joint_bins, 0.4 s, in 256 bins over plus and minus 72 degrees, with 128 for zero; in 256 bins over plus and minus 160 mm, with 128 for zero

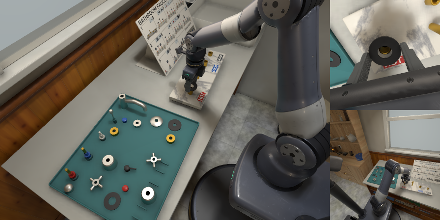R joints 24 40 89 1 51 -25, 475 -182 94, 1 0 -100, 0 -100 0, 57. Torso joints 498. Base. Camera 250 404 749, 31 -50 -81, -86 -51 -2

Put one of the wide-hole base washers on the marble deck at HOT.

128 129 129 128 126 128 109 128 128 128 128
